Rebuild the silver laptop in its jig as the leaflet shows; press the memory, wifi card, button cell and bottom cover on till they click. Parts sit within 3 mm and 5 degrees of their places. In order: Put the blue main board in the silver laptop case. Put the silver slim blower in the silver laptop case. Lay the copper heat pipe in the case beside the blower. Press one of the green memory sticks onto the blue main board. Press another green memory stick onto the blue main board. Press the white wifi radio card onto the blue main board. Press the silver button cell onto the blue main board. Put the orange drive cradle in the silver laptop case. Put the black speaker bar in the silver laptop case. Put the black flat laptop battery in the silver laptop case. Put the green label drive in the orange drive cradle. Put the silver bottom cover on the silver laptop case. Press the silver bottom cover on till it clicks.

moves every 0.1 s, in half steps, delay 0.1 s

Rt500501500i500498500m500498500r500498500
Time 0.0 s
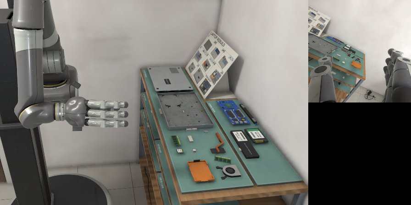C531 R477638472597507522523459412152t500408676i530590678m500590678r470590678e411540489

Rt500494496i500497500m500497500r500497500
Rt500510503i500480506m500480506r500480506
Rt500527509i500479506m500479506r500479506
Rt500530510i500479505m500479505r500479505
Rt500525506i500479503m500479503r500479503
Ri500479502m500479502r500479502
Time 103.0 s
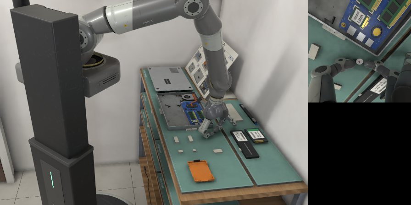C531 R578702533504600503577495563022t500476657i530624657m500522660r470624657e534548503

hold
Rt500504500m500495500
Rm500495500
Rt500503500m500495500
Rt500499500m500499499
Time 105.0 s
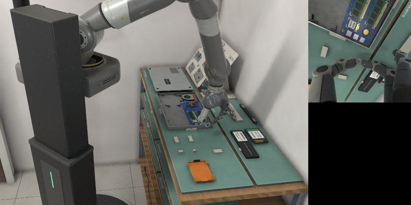C531 R577688535510599506586488550012t500480658i530601673m500515660r470603672e528535503

R495498509508532488500
R493498511507532489500
R494498512507532489500i500499500r500498501
R494498512508532491500
R494498512509532492500
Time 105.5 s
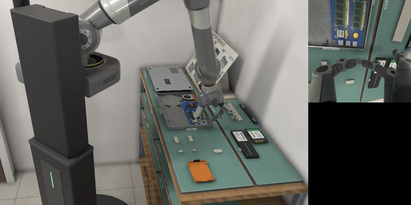C531 R576688538523597508595476521012t500480658i530600674m500515660r470601673e525530517

R496498511508532494500
R496498511508534494500
R494498512509534495500
R494500512509532498500
R496500511509532498500
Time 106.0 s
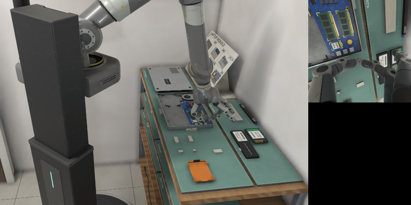C531 R575687541530595508595471487012t500480658i530600674m500515660r470601674e522528530

R496502511510534500500
R494500512511532501500
R494500512510532502500
R496500511511532504500
R496502514509534505500
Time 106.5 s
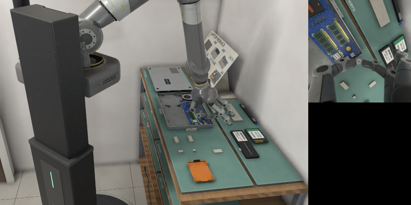C531 R574687544531595507586475455012t500480658i530600674m500515660r470601674e520528535

R497502513508534507500
R496500514506532508500
R497500513505532509500
R499500511502532509500
R497502513502532512500
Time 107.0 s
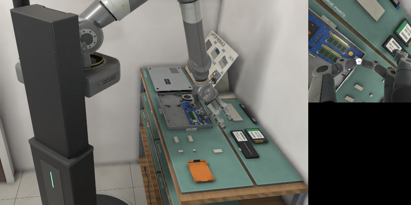C531 R573688547526596504568484429012t500480658i530600674m500515660r470601674e520529538

R497502513502532512500
R498502510500532513500
R499502511498532514500e497512525
R497502513498532514500
R497502513498532514500
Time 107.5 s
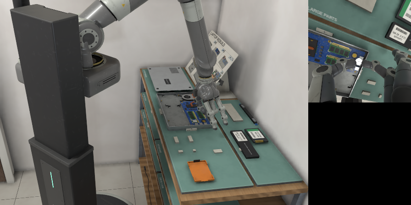C531 R572688551515599498544491411012t500480658i530600674m500515660r470601674e519531544

R499504511498532514500
R499508511498530514500
R499516508497528513500
R499528506499518508500
R498538504500508503500
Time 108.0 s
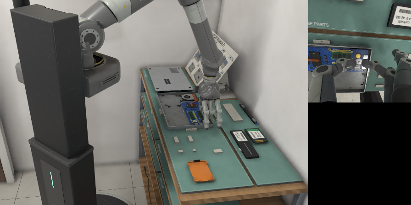C531 R571691553501600494518494402012t500480658i530600674m500515660r470601674e519537551

R500526500500502500500
hold
hold
hold
R500508497
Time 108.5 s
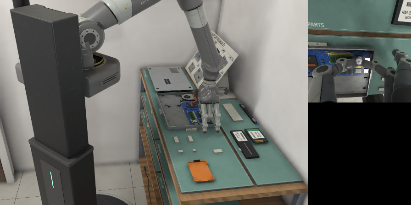C531 R571696554500600494516494401012t500480658i530600674m500515660r470601674e521541552

R500514497502500499500
R499516498
R500512500
hold
hold
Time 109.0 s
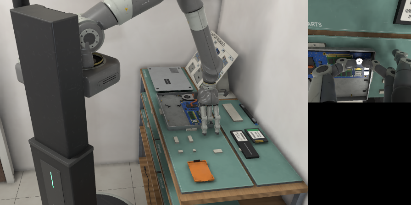C531 R571698553501600495516495401012t500480657i530600674m500516661r470601674e523543551

Rt500502499m500496498
Rt500501500m500499500
Rt500499500m500501500
Rt500497500m500502500
Rt500496500m500504500
hold
R500504500t500496501
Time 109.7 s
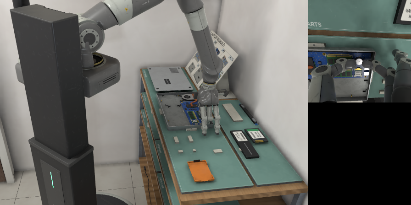C531 R571698553501600495516495401014t500479656i530600674m500517659r470601674e523543551

Rt500496502m500504502
Rt500496502
hold
R500502500t500496503m500504502
R500494497497500500500t500496503
R501486494494500499500t500496503
R501486492492500499500i500502499r500502499
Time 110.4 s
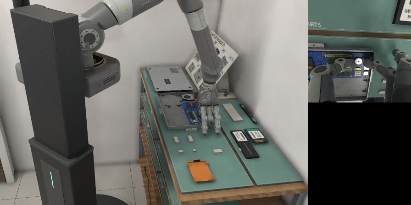C531 R571698553501600494516494401022t500476657i530600674m500521661r470601674e522543551

R501490489490500498500t500502500i500513493m500500499r500512492
R503496487489500499500t500503499i500515491m500499499r500516490
R503496485487500497500i500516489r500516489
R503496487487500497500i500513490r500513491
R501500489489500499500i500510492r500509493
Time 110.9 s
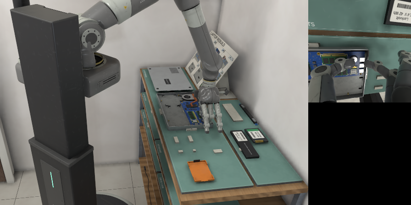C531 R572695549502599485516485402022t500476658i530614665m500521660r470615665e519543558

R502510493492500499500t500501500r500506495
R502518496i500503497
R502520499r500501499
R499518498i500501499
R500520497r500503497
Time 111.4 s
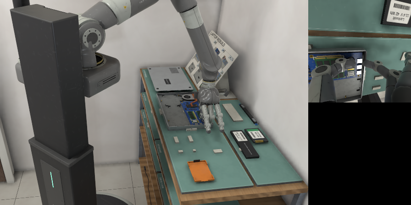C531 R572697548503598480516480403020t500478657i530623657m500521660r470622659e517546562

Ri500501500
Rt500498503
hold
Rt500497504
R499516496
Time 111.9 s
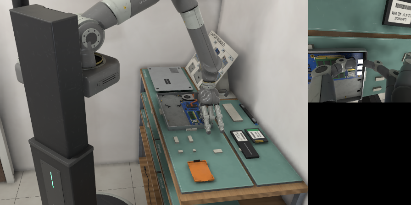C531 R572698548503598482516482403019t500479656i530625657m500521660r470622659e518546561

R499512496
R499492496t500496504
R497468497
R498452501t500498501
R498452501t500501499r500504496e483466495
R500472500t500502498e492478493
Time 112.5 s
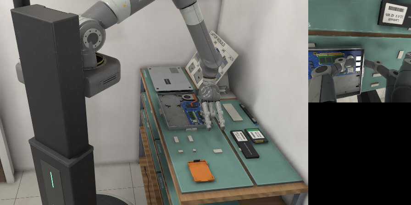C531 R572692548503598480516480403022t500475660i530625657m500521660r470622659e515541562

R502492499e499494498
Re500502500
hold
hold
Rt500492508i500495504m500508507r500499501
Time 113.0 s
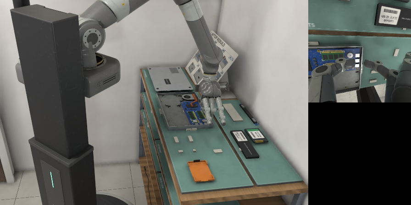C531 R572688548503598479516479404021t500477658i530625657m500521660r470622659e514539561

Rt500473518i500486511m500529518r500490507
Rt500447520i500475517m500547519r500478514
Rt500444512i500473516m500555511r500472516
Rt500454501i500478511m500538502r500478511
Rt500474496
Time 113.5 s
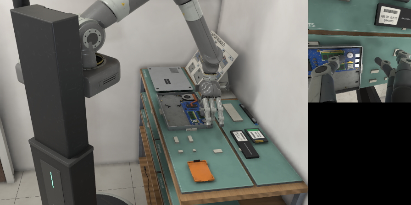C531 R572688548503598479516479404108t500434680i530603673m500565681r470603672e514539561

Rt500487496m500511497r500495502
hold
R499498496502500499500t500502499i500495501m500499499r500494501
R493492472507498492500t500511499i500487500m500489499r500487500
R487484449513498484500m500488500r500488500
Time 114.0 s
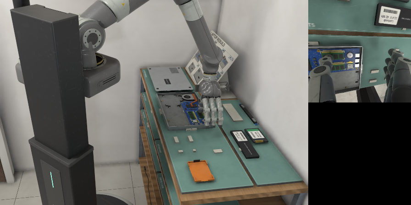C531 R572688547504598480516479403152t500409676i530590678m500588678r470589678e514538560

R483478434518498481500t500510499i500489499m500489499r500489499
R482480430518498481500t500508500i500489500m500489500r500489500
R482482430515498480500t500507500i500488500m500488500r500488500
R481482428513498482500t500507500i500487500m500488500r500488500
R480480424513498484500t500507500i500488500m500489500r500488500
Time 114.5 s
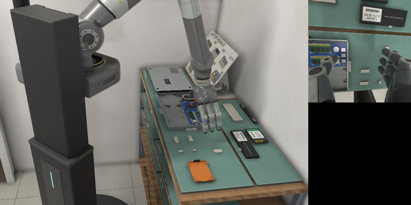C531 R568683531521598493516490402121t500424676i530570678m500569678r470569678e516524539

R479482417508498488500t500508500i500495500m500495500r500495500
R479486407504500492500t500508500i500495500m500496500r500495500
R477490401501500494500t500510500r500498500
R477494398497500500500t500502500m500497500r500497500
R476500396495500504500t500514500i500491500m500491500r500491500
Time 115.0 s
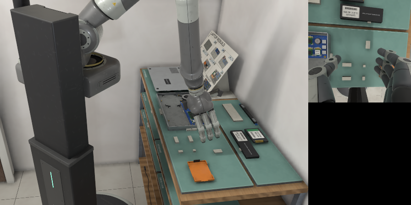C531 R562679507531595499516494402101t500434676i530558678m500559678r470558678e515518509

R475504399t500504500i500499500m500499500r500499500
R477508398498502504500t500511500i500495500m500495500r500495500
R477512395498500507500t500499499i500504500m500504500r500504500
R480512411
R484510433498500504500
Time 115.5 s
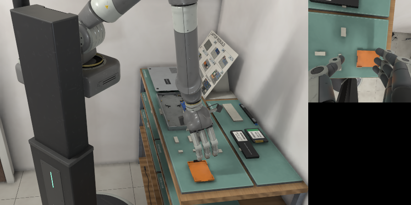C531 R556680479528596496517491402087t500444676i530554678m500554678r470554678e511518486

R489506458t500498500
hold
hold
hold
R500500500
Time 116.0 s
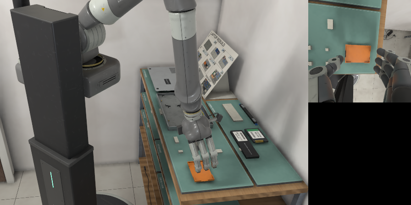C531 R554682469526597496517491402094t500440676i530557678m500557678r470557678e509520478

R500502500501500502500
R503508500503500507500
R506516498506500513500
R507520497507500518500
R506520498508500519500e510526474
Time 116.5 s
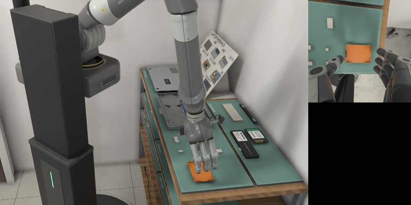C531 R554683469521598498517494402094t500440676i530557678m500557678r470557678e510522476

R507520499507500518500e511528473
R507522497507500518500
R507524497507500518500
R506526498505502516500
R503526500
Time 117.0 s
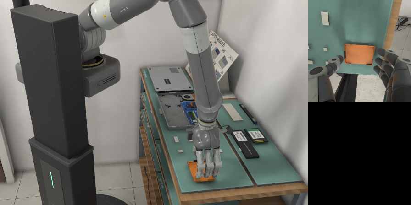C531 R556690468503600505517504402094t500440676i530557678m500557678r470557678e514530470

R500522500
R497512500500498500500
hold
R502498499500500500500
hold
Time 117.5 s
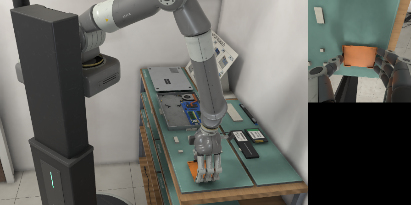C531 R556694468499600506517506402094t500440676i530557678m500557678r470557678e517535469

R500500500
Rt500506500i500495500m500495500r500495500
hold
Rt500504500i500498500m500498500r500498500
Rt500508500i500496500m500497500r500496500
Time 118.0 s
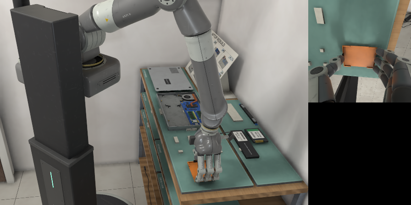C531 R556694468499600506517506402086t500444676i530554678m500553678r470554678e517535469

Rt500511500i500494500m500495500r500494500
Rm500494500
Rt500510499i500493500m500493500r500493500
Ri500494500r500494500
Rt500508499m500496500
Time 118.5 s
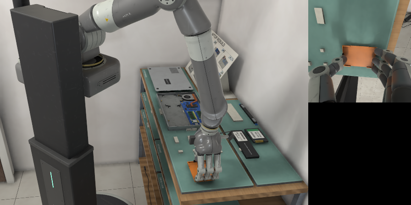C531 R556694468499600506517506402073t500451676i530550678m500547678r470550678e517535469

hold
hold
R500486500
R499470506
R495458529501500494500
R488458558498500488500
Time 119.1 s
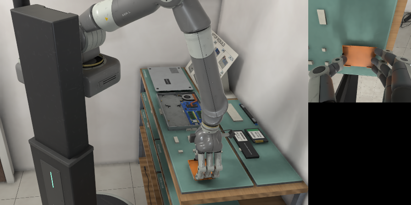C531 R556691468499600506517506402070t500451676i530550678m500544678r470550678e515532470

R482466583496500483500
R479476599497502480500
R480480603498502481500
R480482603498500481500
R480484603499500483500
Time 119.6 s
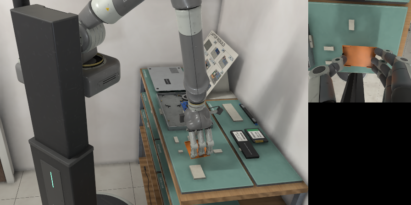C531 R552682491515599503516501401070t500451676i530550678m500544678r470550678e513519488

R480486606499500486500
R482490605501500489500
R482492605504498492500
R482492602505498496500
R482494602506500498500e486496575
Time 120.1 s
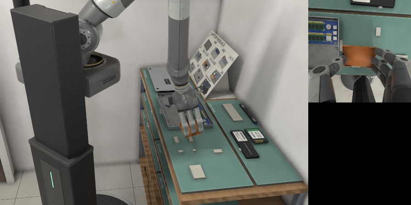C531 R547679520527596504517499401070t500451676i530550678m500544678r470550678e512515514

R483498603507500499500
R483500606507498502500
R483502603507498505500
R483504603505498509500
R483506603503498510500
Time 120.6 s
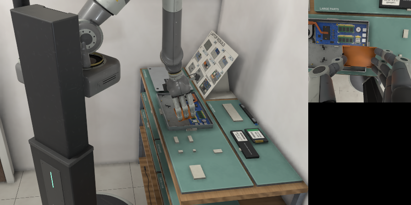C531 R543678548526596509517505402070t500451676i530550678m500544678r470550678e508514533

R484508605502498512500
R484510605500498516500
R484512605498498517500
R484514605497500518500
R485514602495500517500
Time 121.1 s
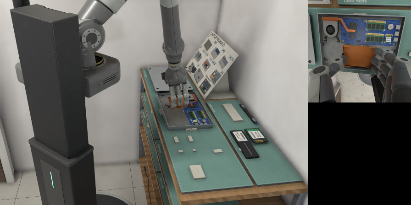C531 R538681577514599510517507402070t500451676i530550678m500544678r470550678e502519554

R487518598495498517500
R488524587495498517500e496546552
R494534553498500510500
R498540520
R500526503503500500500
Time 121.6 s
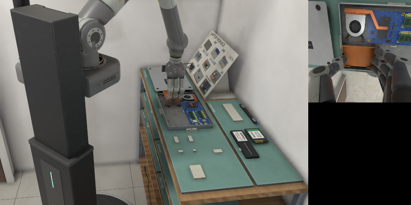C531 R534687601499600505517505402070t500451676i530550678m500544678r470550678e498530571

hold
hold
R499500498
hold
R499508498498502501500
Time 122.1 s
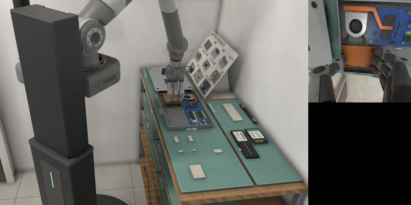C531 R534691601499600506517506402070t500451676i530550678m500544678r470550678e501532571

R499514498
R499516498
R500512500
hold
hold
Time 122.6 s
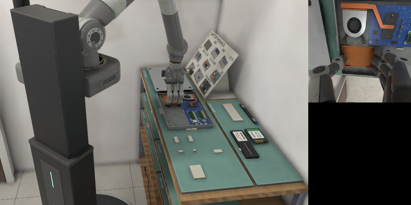C531 R534694601499600505516506401070t500451676i530550678m500544678r470550678e501535573

hold
Rt500507500i500495500m500501500r500495500
Rt500501500i500499500m500505500r500499500
Rt500495500i500503500m500509500r500503500
R500504500t500492500i500504500m500509500r500504500
Rt500491500i500505500r500505500
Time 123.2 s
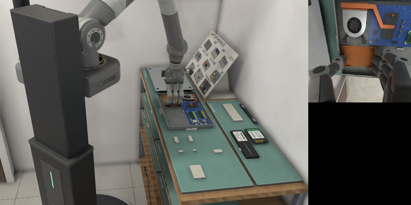C531 R534694601499600505516505401077t500450676i530551678m500550678r470551678e501535573

Rt500492500i500505500r500505500
R500502500500500500500t500493500i500505500r500504500
R498502501t500493500
Rt500493500i500504500
Rt500492500
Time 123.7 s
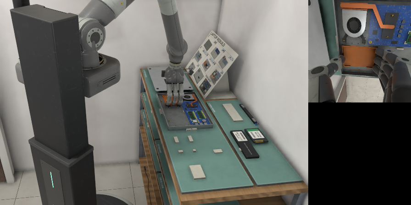C531 R534694601499600505516505401085t500446676i530554678m500554678r470554678e501535573

R498496501
R498482501t500491500i500504500r500503500
R500474503r500502500
R501474502t500498500i500499500r500499500
R500482500t500503500i500498500
Rt500505500
